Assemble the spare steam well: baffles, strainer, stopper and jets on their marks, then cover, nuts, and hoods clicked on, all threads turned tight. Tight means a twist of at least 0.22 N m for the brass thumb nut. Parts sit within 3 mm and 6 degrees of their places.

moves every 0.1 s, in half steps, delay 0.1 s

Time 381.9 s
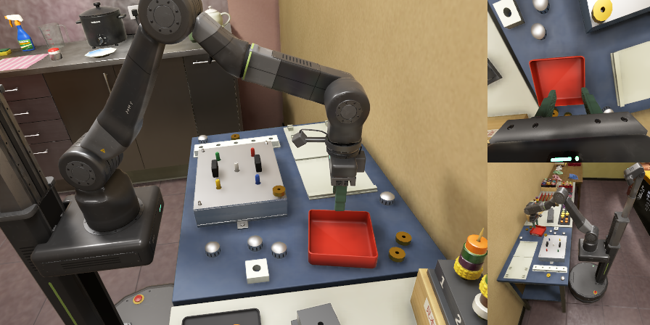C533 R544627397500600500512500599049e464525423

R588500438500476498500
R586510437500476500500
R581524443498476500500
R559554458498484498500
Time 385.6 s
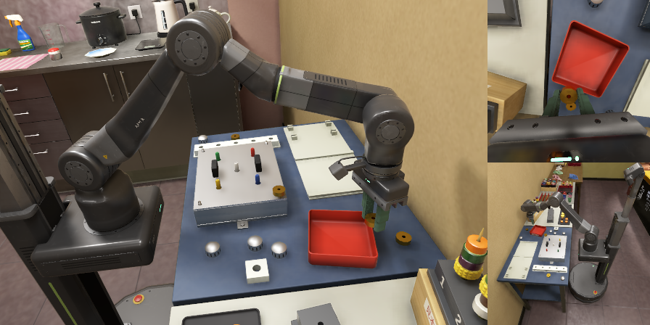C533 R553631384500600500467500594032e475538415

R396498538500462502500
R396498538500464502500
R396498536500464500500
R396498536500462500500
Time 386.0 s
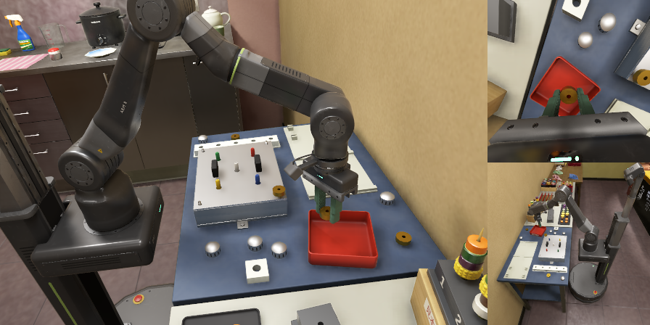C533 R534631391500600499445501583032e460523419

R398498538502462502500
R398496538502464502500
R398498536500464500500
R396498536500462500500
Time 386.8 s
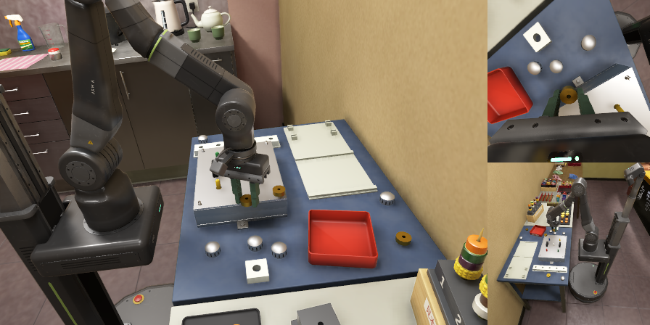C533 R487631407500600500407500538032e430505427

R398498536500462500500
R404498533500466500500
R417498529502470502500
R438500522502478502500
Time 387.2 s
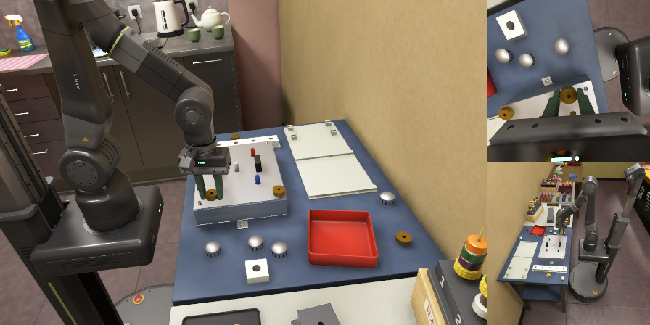C533 R466631414501600500401501512032e412500430

R460500514500486500500
R481500507500492500500
hold
R502502500
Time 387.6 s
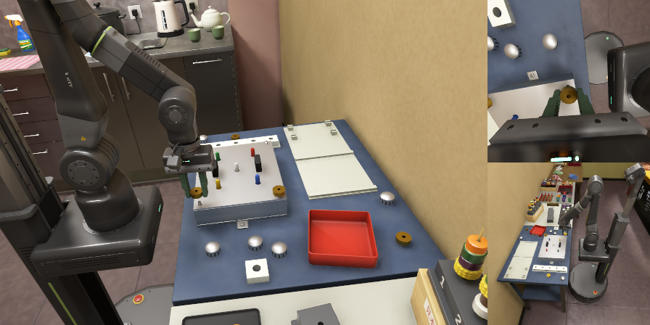C533 R458631417500600500400500502032e403499431

hold
hold
R500498500
hold
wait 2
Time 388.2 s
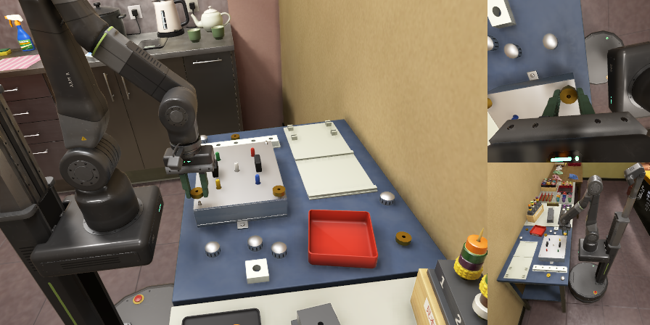C533 R459631417500600500400500502032e404499431

R502500500
hold
R500500500
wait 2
R500510500
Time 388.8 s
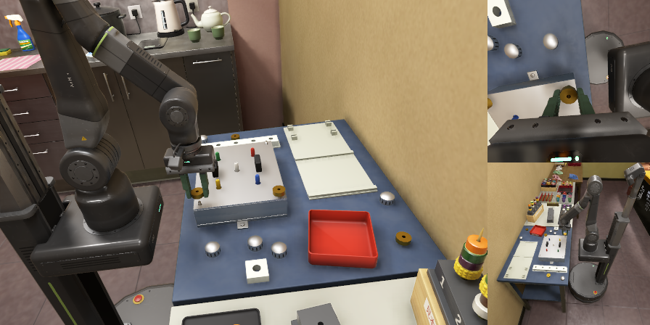C533 R459631417500600500400500502032e404499431

R500522500
R500526500
R498522500
R498512500
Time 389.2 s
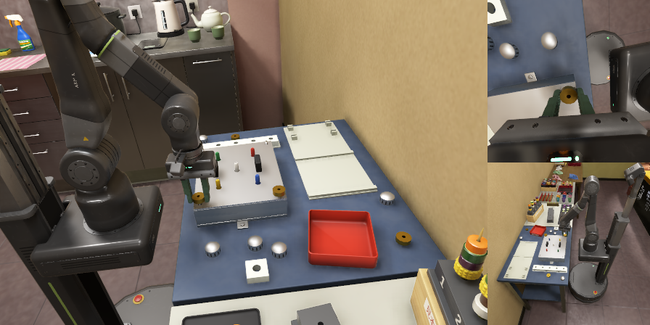C533 R459636417500600500400500502032e409500431

R500504500
hold
hold
R500504500500546500500
R500504500500590500500
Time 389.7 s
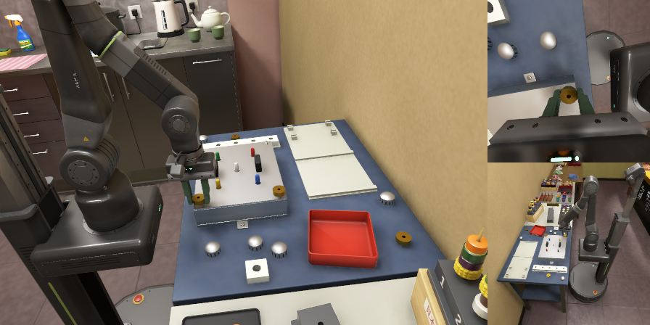C533 R459636417500600500400500506032e410500431

R500504500500608500500
R500504500500610500500
R500504500500610500500
R500504500500610500500
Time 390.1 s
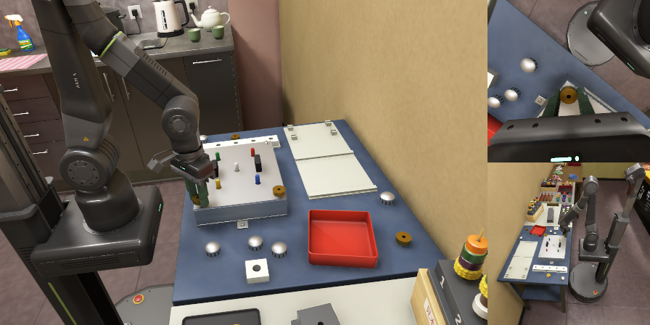C533 R459636417500600500434500575032e410500431

R500504498500610500500
R500504498500610500500
R500504498500610500500
R500504500500610500500
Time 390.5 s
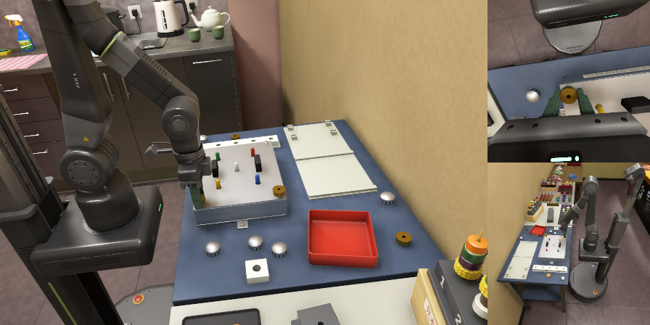C533 R459636417500600500508500600032e411500431

R500504500500610500500
R500504500500610500500
R500504500500610500500
R500504500500610500500
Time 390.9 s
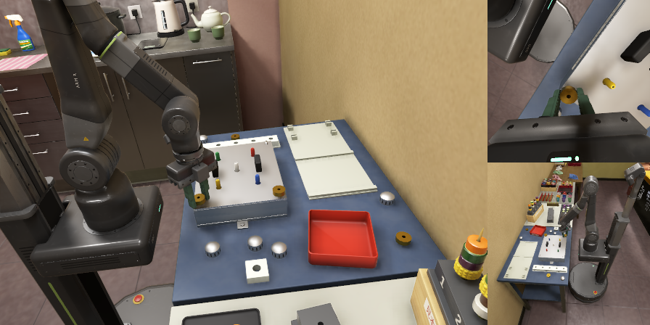C533 R459636417500600500578500563032e411500431

R500504500500610500500
R500504500500610500500
R500504500500610500500
R500504500500610500500
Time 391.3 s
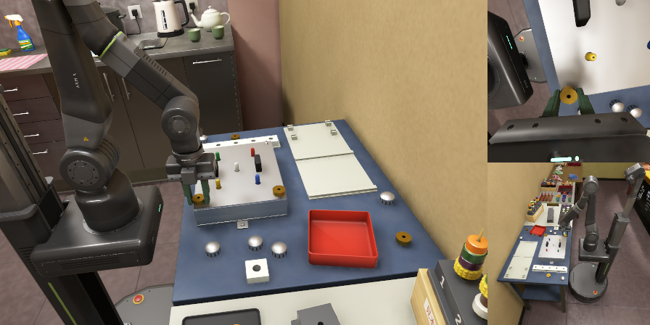C533 R459636417500600500599500488032e411500431

R500504500500610500500
R500504500500610500500
R500504500500610500500
R500504500500602500510
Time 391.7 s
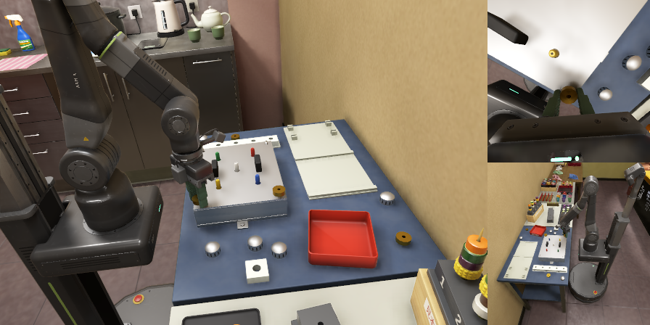C533 R459636417500600500560500420032e411500431

R500504500500566500509
R500504500500528500500
R500502500500508500500
hold
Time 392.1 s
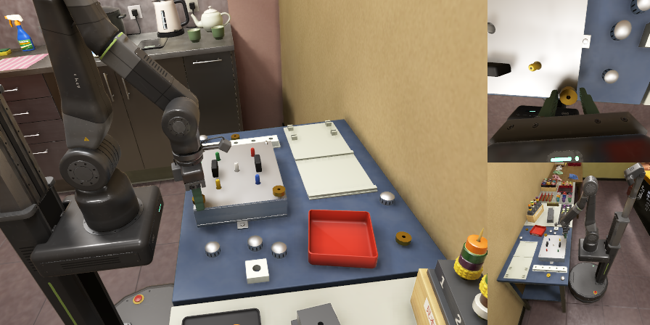C533 R459637417500600500523500403041e411500431

hold
hold
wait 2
R500500500500454500500
R500500500500408500500
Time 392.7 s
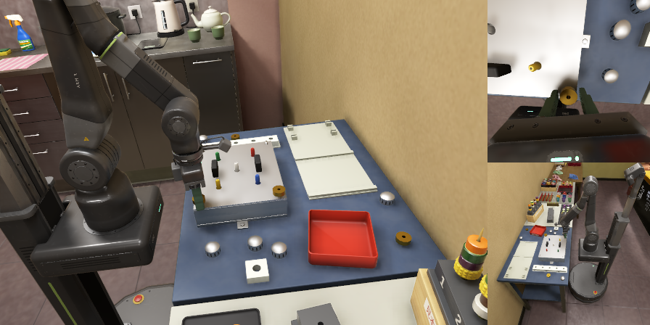C533 R459637417500600500523500403041e411500431

R498500500500390500500
R498500500500388500500
R500500500500386500500
R500498502500388500500
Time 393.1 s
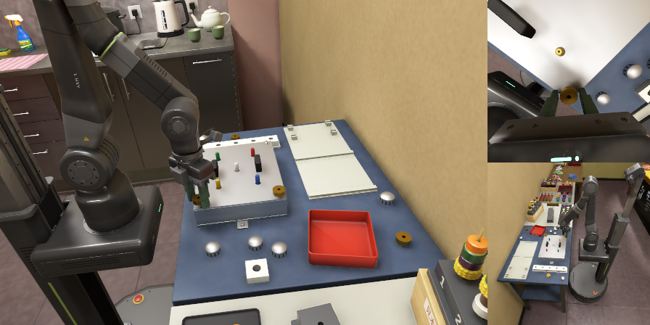C533 R459637417500600500583500444041e411500431

R500498502500388500500
R500500500500388500500
R500500500500388500500
R500500500500388500500
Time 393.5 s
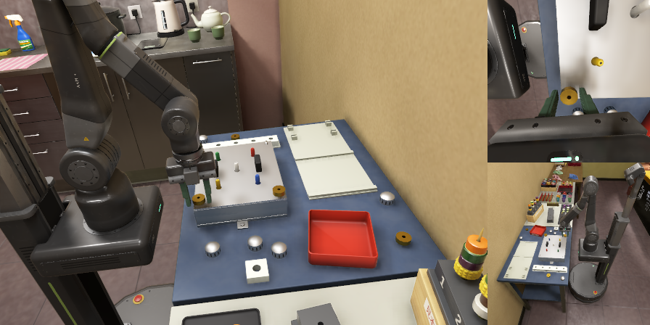C533 R459637417500600500597500524041e411500431

R500498500500388500500
R500500500500388500500
R500500500500388500500
R498500500500388500500
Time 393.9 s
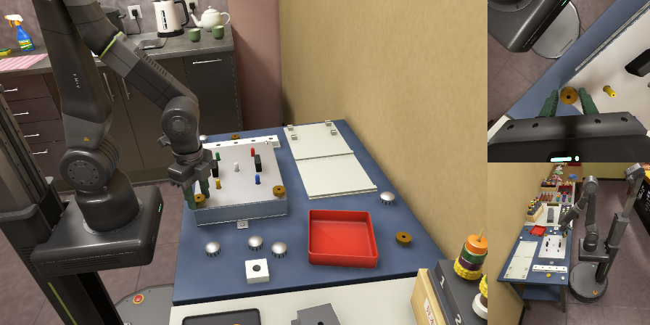C533 R459637417500600500547500588041e411500431

R498498500500388500500
R500498500500388500500
R500500500498386500500
R500500500498386500500
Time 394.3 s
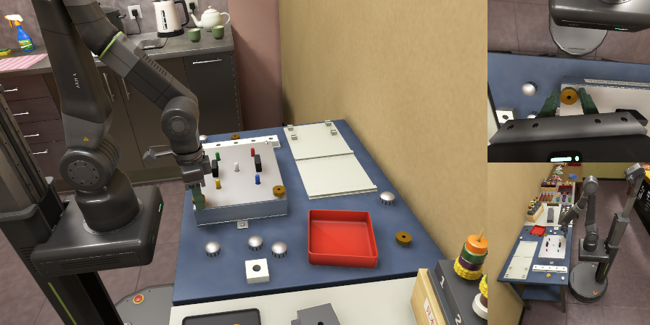C533 R459636417500600500466500594041e410500431

R500500500500388500500
R500498500500388500500
R500498500500388500500
R500500502500388500500
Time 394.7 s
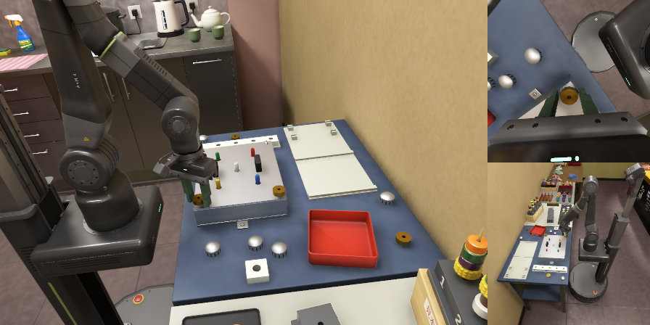C533 R459636417500600500407500538041e411500431

R500500500500388500500
R498500500500388500500
R498498500500388500500
R500498500500388500500
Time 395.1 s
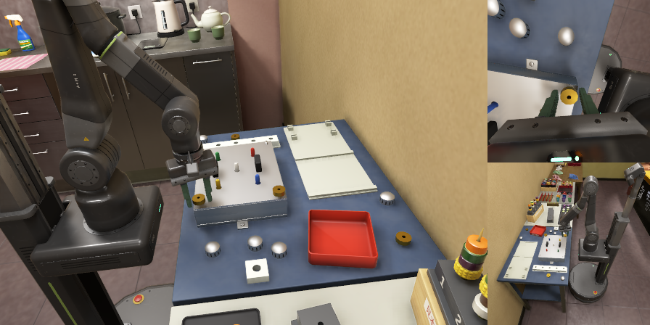C533 R459636417500600500410500457041e411500431

R500500500500388500500
R500500500500394500460
R500500502500430500500
R500500502500470500500
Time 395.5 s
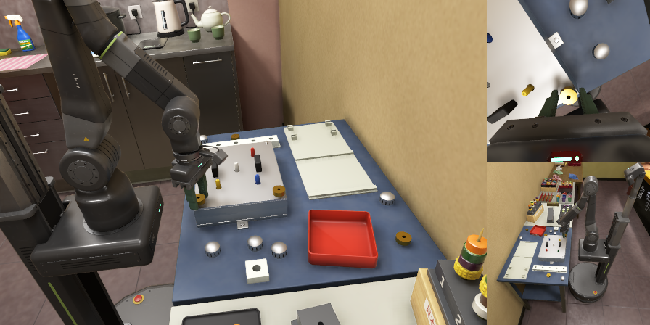C533 R459636417500600500461500408041e411500431

hold
hold
hold
hold
R500500500500546500500
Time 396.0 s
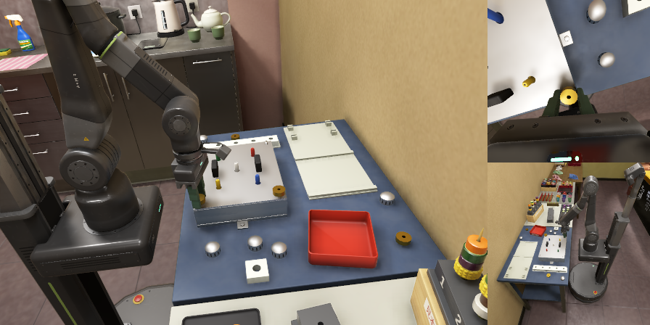C533 R459636417500600500483500401032e411500431

R500500500500592500500
R500500500500612500500
R500500500500612500500
R500500500500612500500
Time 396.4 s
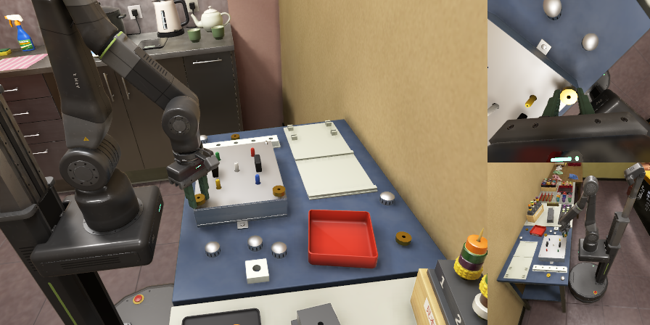C533 R459636417500600500427500432032e411500431

R500500500500612500500
R500500502500612500500
R500500502500612500500
R500500502500612500500
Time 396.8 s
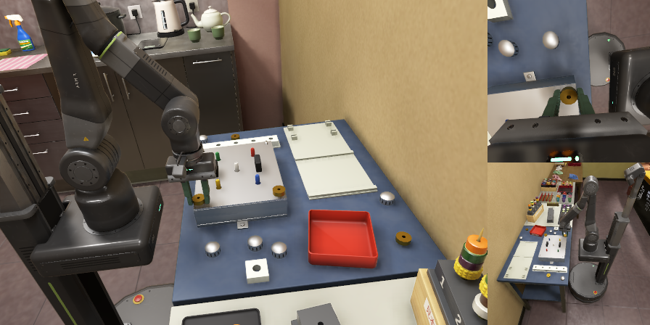C533 R459636417500600500400500508032e410500431

R500500500500614500500
R500500500500614500500
R500500500500612500500
R500498500500612500500
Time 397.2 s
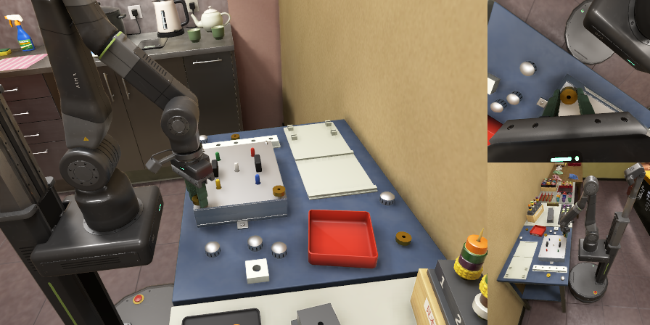C533 R459636417500600500439500579032e410500431

R502498500500612500500
R502498500500612500500
R502498500500612500500
R502498500500612500500
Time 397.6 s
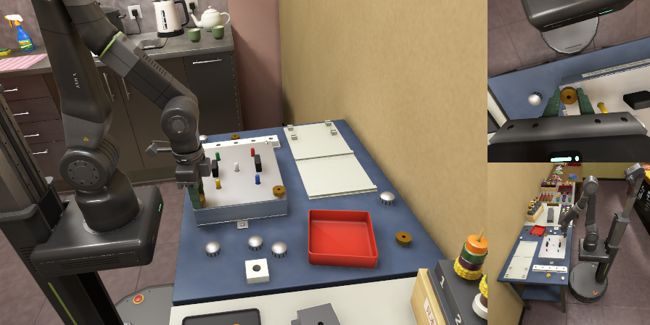C533 R459636417500600500518500598032e410500431

R500498500500612500500
R500498500500612500500
R500498500500614500500
R500498500500614500500
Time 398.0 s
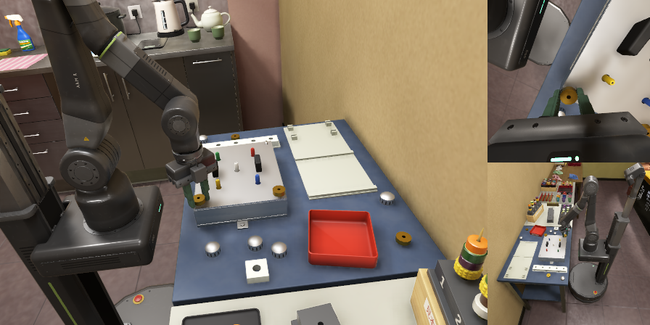C533 R459636417500600500585500553032e410500431

R500498498500612500500
R500498498500612500500
R500498498500612500500
R500498500500612500500
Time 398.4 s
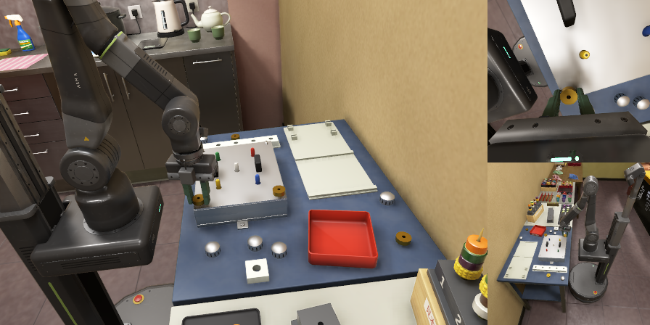C533 R459636417500600500596500472032e411500431

R500498500500612500500
R500498500500612500500
R500498500500606500510
R500498500500568500509
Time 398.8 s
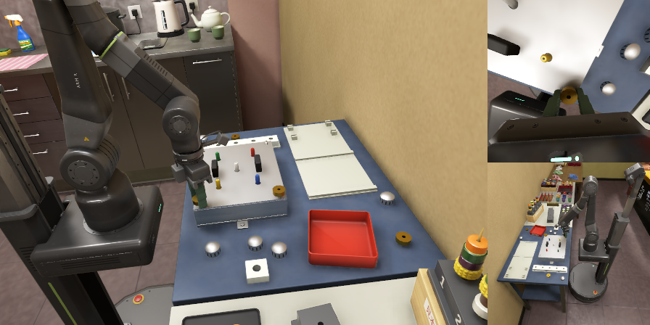C533 R459636417500600500545500411032e411500431

R500498500500528500500
hold
hold
R498498500
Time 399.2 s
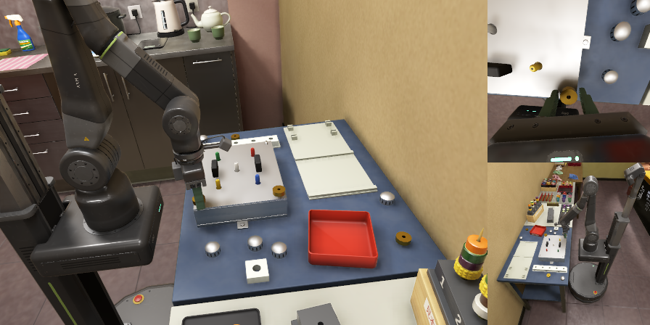C533 R459636417500600500524500403041e411500431

hold
hold
hold
R500500500500454500500
R500500500500408500500
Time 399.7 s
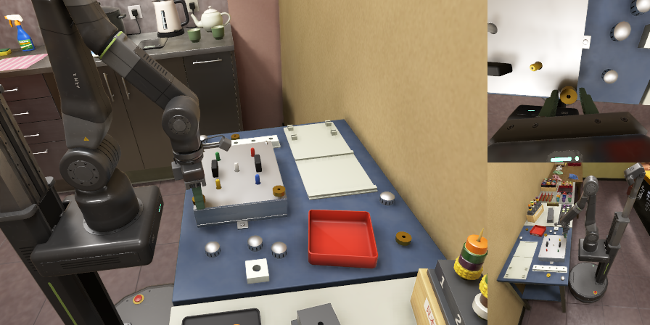C533 R459636417500600500525500403041e410500431

R500500500500388500500
R498500500500388500500
R498500500500388500500
R500500500502388500500
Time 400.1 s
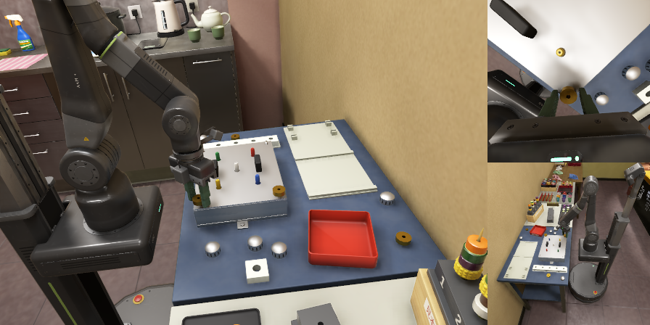C533 R459636417500600500584500446041e411500431

R500500500502388500500
R500500500500388500500
R500500502500388500500
R500500502500388500500
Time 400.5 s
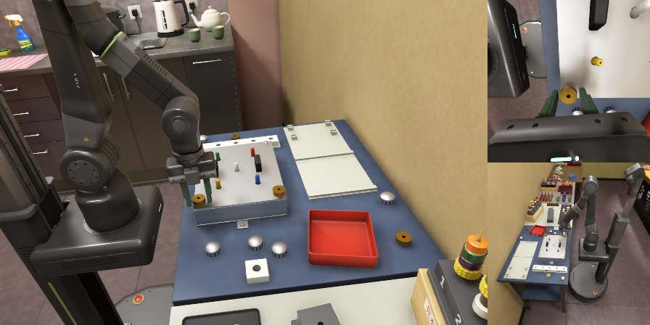C533 R459636417500600500599500515041e411500431

R500500500500388500500
R498500500500388500500
R498500500500388500500
R500498500500386500500
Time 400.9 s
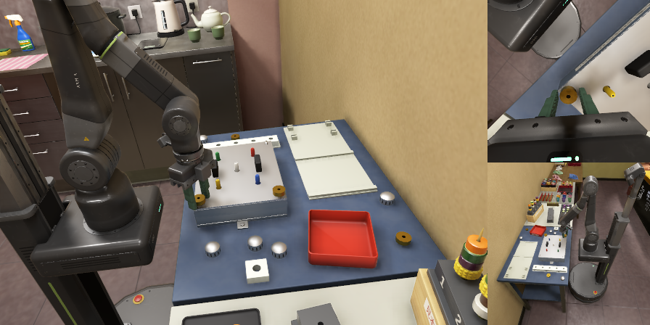C533 R459636417500600500546500589041e411500431

R500498500500386500500
R500500500500388500500
R500500500500388500500
R500500500500388500500
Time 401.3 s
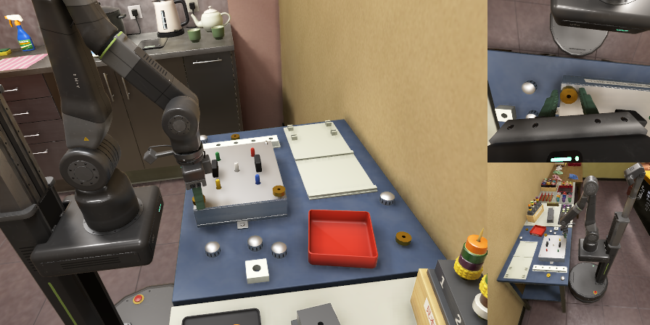C533 R459636417500600500464500593041e411500431

R498500500500388500500
R498500500500388500500
R500500500500388500500
R500500500500388500500
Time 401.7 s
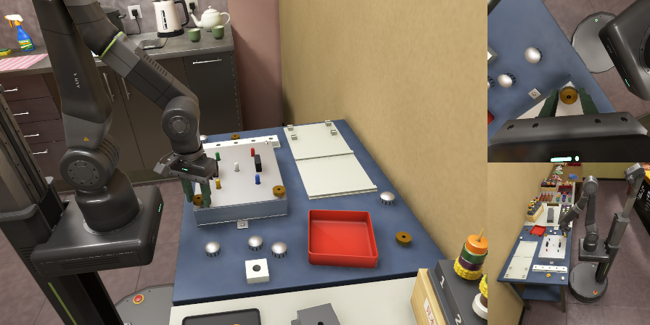C533 R459636417500600500407500536041e411500431

R500500500500388500500
R500500500500388498500
R500500500500388498500
R498498500500388500500
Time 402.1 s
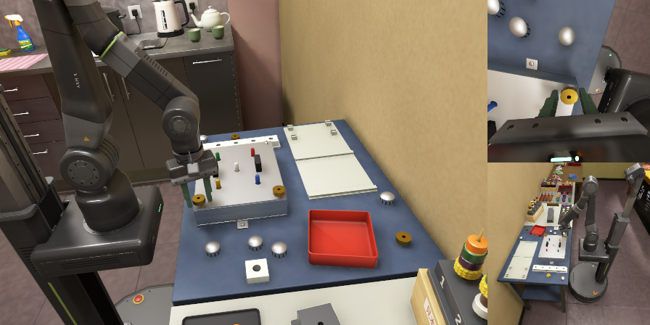C533 R459637417500600500411500455041e411500431

R500498502500388500500
R500500502500394500460
R500500500500430500500
R498500500500470500500
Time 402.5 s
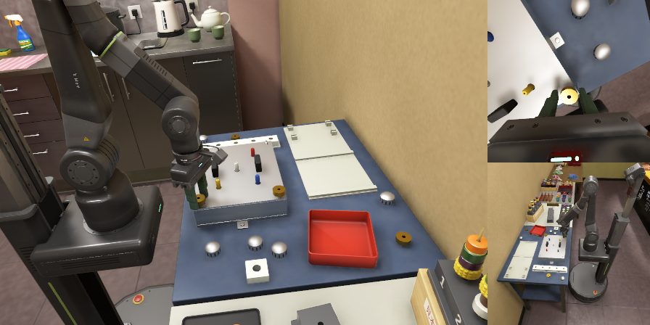C533 R459636417500600500471500404041e411500431

hold
R500500500
R500500500500500500500
hold
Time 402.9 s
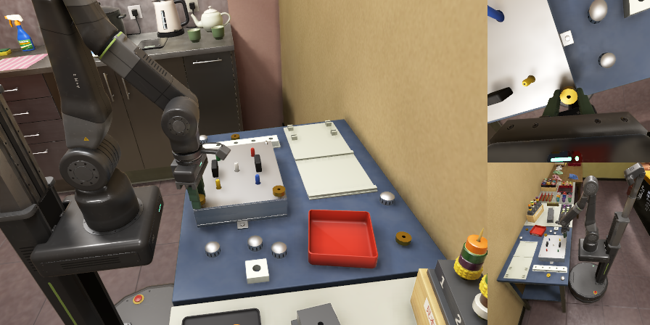C533 R459636417500600500484500401031e411500431

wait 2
R500500500500546500500
R500500500500592500500
R500500500500612500500
R500500500500612500500
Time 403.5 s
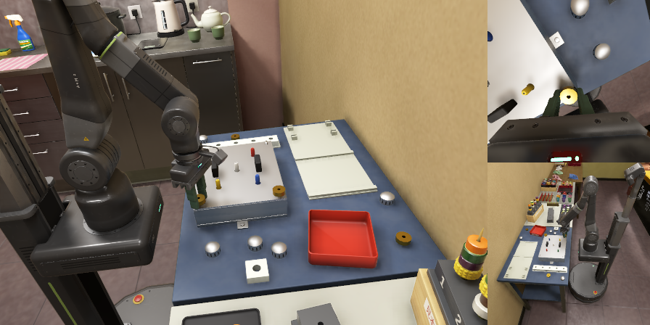C533 R459637417500600500453500412031e411500431

R500500500500612500500
R500500500500612500500
R500500500500612500500
R500500500500612500500
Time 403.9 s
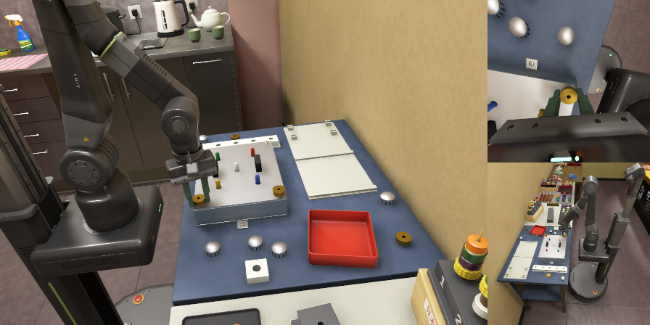C533 R459637417500600500406500465031e411500431

R500500500500614500500
R500500500500614500500
R500498500500612500500
R500498500500612500500
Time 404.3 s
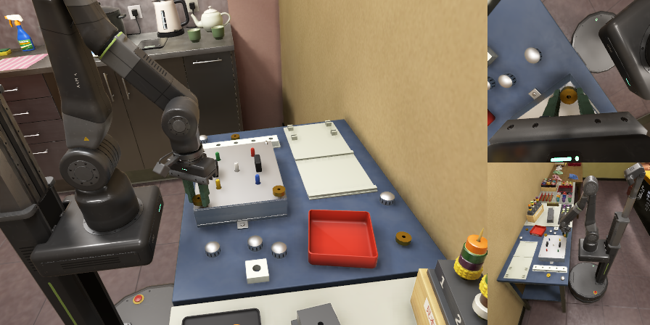C533 R459637417500600500417500556031e411500431

R500498500500612500500
R500498500500612500500
R500498500500612500500
R500498500500612500500
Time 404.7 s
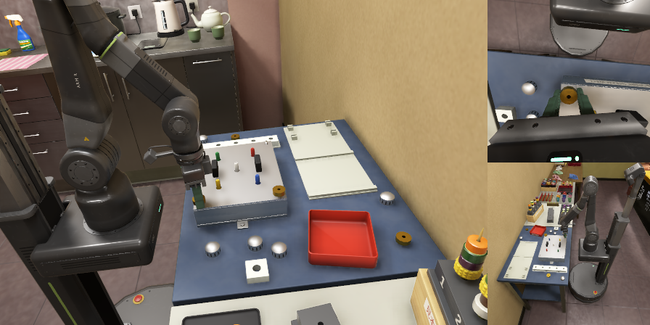C533 R459637417500600500485500599031e411500431

R500498500500612500500
R500498500500614500500
R500498500500614500500
R500498500500612500500
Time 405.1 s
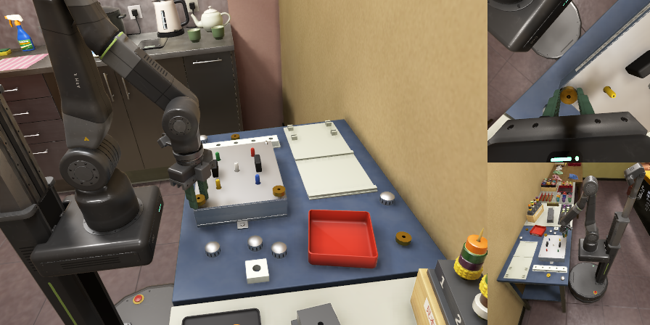C533 R459637417500600500564500577031e411500431

R500498500500612500500
R500498500500612500500
R500498500500612500500
R500498500500612500500
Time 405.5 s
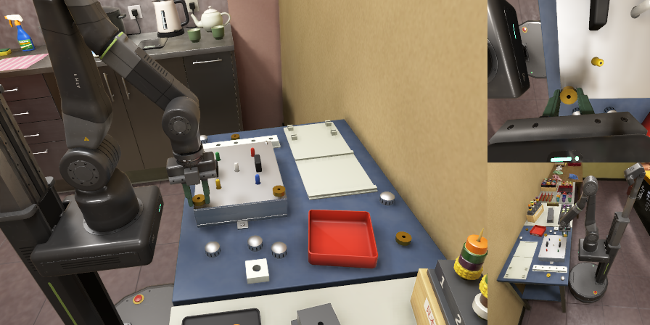C533 R459637417500600500600500505031e411500431

R500498500500612500500
R500498500500612500500
R500498500500614500500
R500498500500606500510
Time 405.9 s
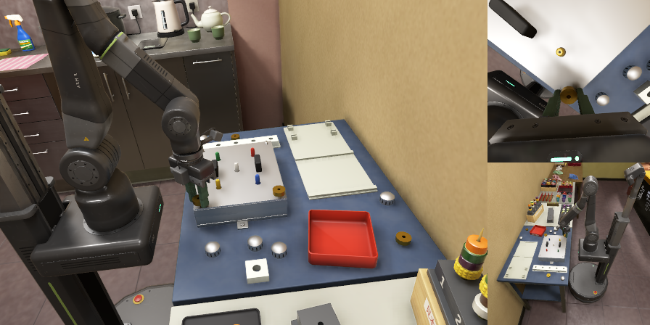C533 R459637417500600500571500429031e411500431

R500498500500568500500
R500498500500526500500
R500498500500506500500
hold
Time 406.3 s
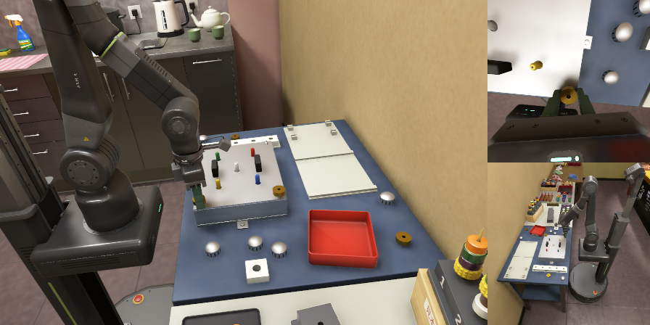C533 R459637417500600500526500404041e411500431

hold
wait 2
R500500500500454500500
R500500500500408500500
R500500500500390500500
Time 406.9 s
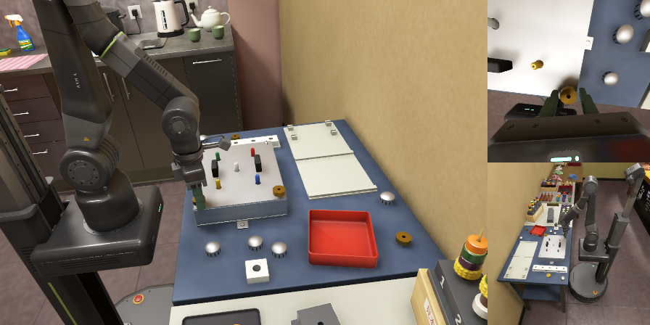C533 R459637417500600500538500407041e411500431

R498500500500388500500
R498498500500388500500
R500498500500388500500
R500500502500388500500
